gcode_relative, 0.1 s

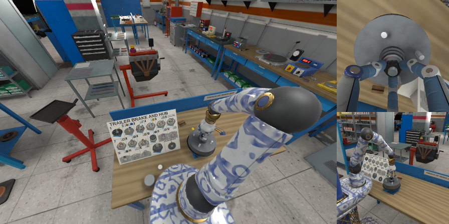R 350 -199 981, 0 1 -100, 0 100 1, 25, tips 0 -22 147, 19 11 147, -16 9 147. Base. Head -15 46. Camera 18 130 1616, 67 -18 -72, -26 -97 0

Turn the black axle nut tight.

G91 G1 X-0.1 Y-0.5 Z-0.3 A-0.1 B-0.4 C-11.6 S9.1
M100 (thumb) 0.0 1.7 0.0
M100 (index) -2.1 -1.4 -0.4
M100 (middle) 1.9 -1.1 -1.3
